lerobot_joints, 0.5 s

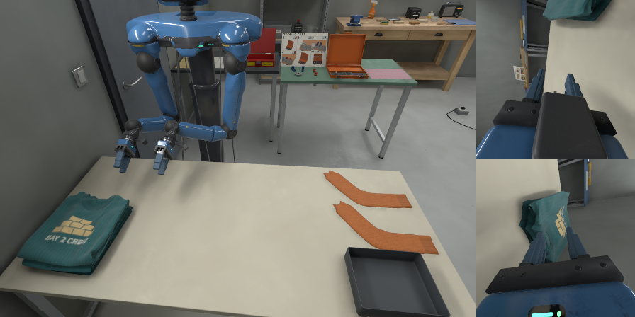R joints 14 -19 136 18 -52 73, 494 -265 162, 91 2 -41, 41 1 91, 42. L joints -54 3 115 -48 -72 -43, 492 -83 163, 91 -5 -41, -41 2 -91, 43. Torso joints 597. Base. Camera 1319 391 907, -78 -11 -62, -12 99 -3
{"right_j1.pos": 14.1, "right_j2.pos": -19.3, "right_j3.pos": 135.6, "right_j4.pos": 17.6, "right_j5.pos": -52.5, "right_j6.pos": 72.8, "right_grip.pos": 45, "left_j1.pos": -54.0, "left_j2.pos": 3.2, "left_j3.pos": 114.5, "left_j4.pos": -48.4, "left_j5.pos": -71.5, "left_j6.pos": -43.4, "left_grip.pos": 45, "t1.pos": 596.6, "forward.pos": 0.0, "left.pos": 0.0, "turn_left.pos": 0.0}

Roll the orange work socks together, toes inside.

{"right_j1.pos": 13.9, "right_j2.pos": -19.2, "right_j3.pos": 135.5, "right_j4.pos": 17.4, "right_j5.pos": -52.5, "right_j6.pos": 72.9, "right_grip.pos": 45, "left_j1.pos": -54.0, "left_j2.pos": 3.0, "left_j3.pos": 114.5, "left_j4.pos": -48.3, "left_j5.pos": -71.4, "left_j6.pos": -43.4, "left_grip.pos": 45, "t1.pos": 596.6, "forward.pos": -19.1, "left.pos": 117.7, "turn_left.pos": 0.3}
